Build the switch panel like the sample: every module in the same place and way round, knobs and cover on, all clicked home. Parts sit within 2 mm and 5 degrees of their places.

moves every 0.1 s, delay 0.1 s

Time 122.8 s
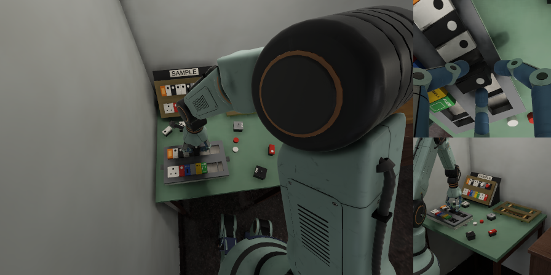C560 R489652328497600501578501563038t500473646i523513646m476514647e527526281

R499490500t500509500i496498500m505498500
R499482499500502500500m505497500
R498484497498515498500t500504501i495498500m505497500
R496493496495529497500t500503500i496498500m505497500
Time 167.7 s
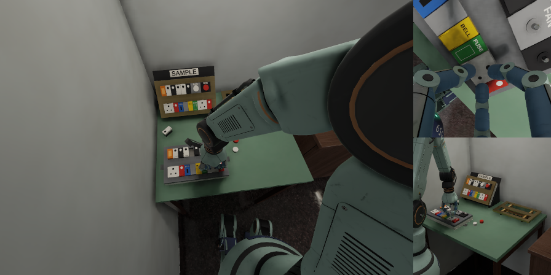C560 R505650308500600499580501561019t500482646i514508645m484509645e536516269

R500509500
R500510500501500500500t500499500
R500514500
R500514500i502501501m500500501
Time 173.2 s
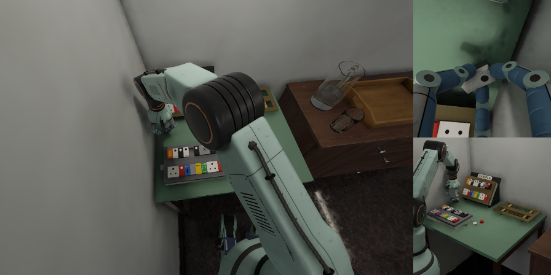C560 R453649352496600500403496523021t500483646i516510646m483510646e507548292

R515481488500532499500
R519490485500540499500
R521497484500544499500
R521500483500546499500
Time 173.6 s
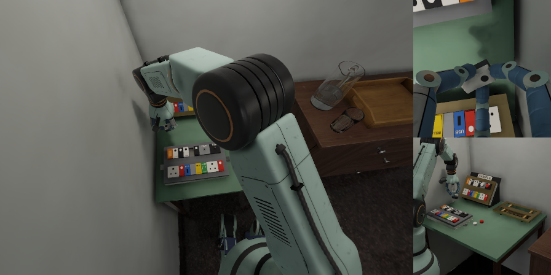C560 R459642347497600502420497560021t500483646i516510646m483510646e512540288

R521500483500547499500
R521499483500547499500
R521500483499547499500
R521500483499546499500
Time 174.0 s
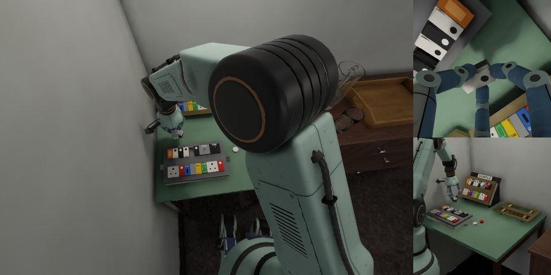C560 R469641339500600503486497599021t500483646i516510646m483510646e518531282

R521500484499546499500
R521500484499546499500i485491492m517488490
R520501484499544499500
R517505486500538499500
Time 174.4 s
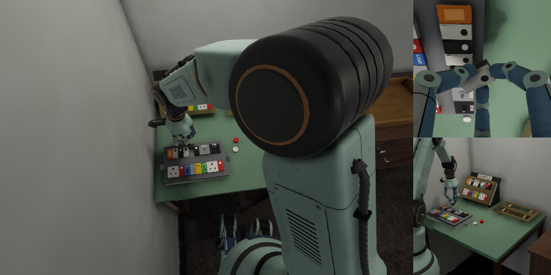C560 R477642333502600501544498590021t500483646i516510646m483510646e522527280

R513509490500529500500
R508510494499517500500
R504509497499508499500
hold
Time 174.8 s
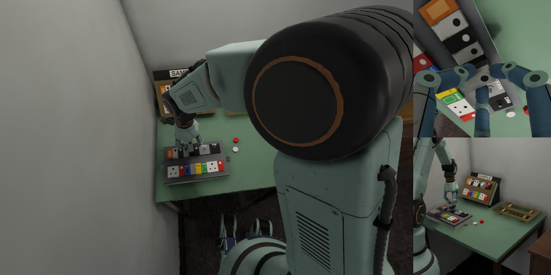C560 R483645328502600500578499562021t500483646i516510646m483510646e524525279

hold
hold
R500500500
R499503501498500501500
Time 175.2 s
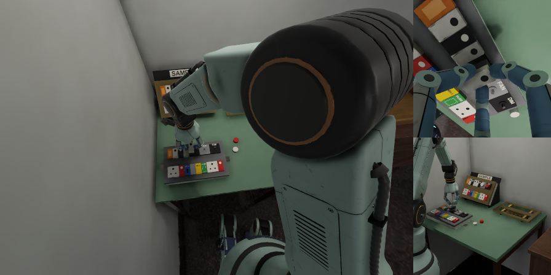C560 R483646328503600499580498560021t500483646i516510646m483510646e524526279

R499505501496499501500
R498505500495499500500
R498505500495499500500
R499506500
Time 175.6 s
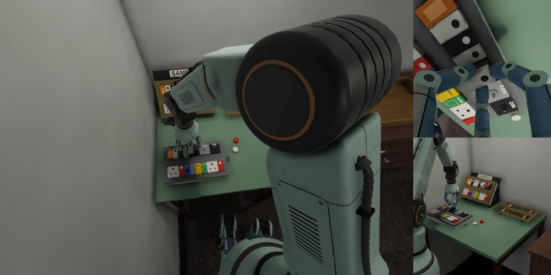C560 R483648327502600494579502561021t500483646i516510646m483510646e523528281

R500506501
R501505500
R500503501
R500502500502500500500
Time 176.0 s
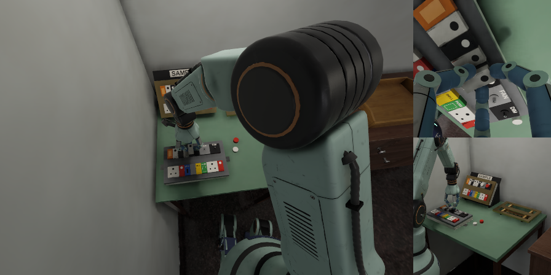C560 R483650328502600492579503562021t500483646i516510646m483510646e522530283

R500504498507500501500
R500504496511500502500
R500502497508500501500i486492493
R500501499
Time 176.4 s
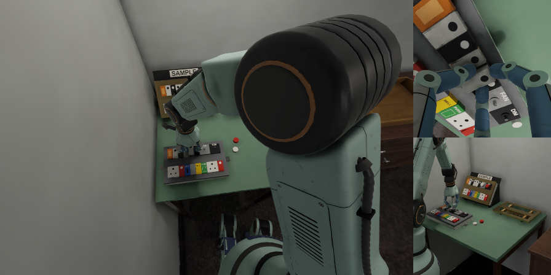C560 R483651327501600503579498562021t500483646i516510646m483510646e523528281

R500501500501500500500
hold
hold
Rt500512494i487492493m515489491
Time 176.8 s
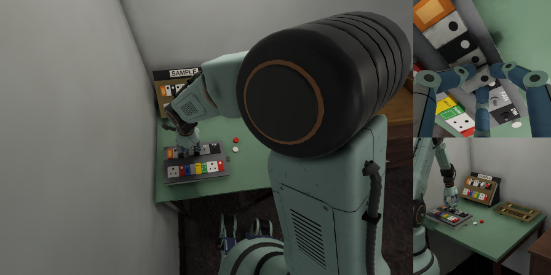C560 R483651327501600504579497562021t500483646i516510646m483510646e523527280

Rt500505498i494496498m507495497
Rt500499500i501500500m499500500
Rt500497500i502501500m498501500
Rt500496500i504502500m496502500
Rt500491500i507504500m494503500
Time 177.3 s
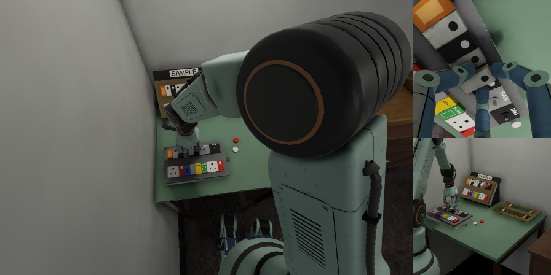C560 R483651327501600504579497562025t500481646i518511646m481511646e523527280

Rt500490500i506503500m493503500
Rt500490501i503502500m493503500
Rt500492501
Rm496502501
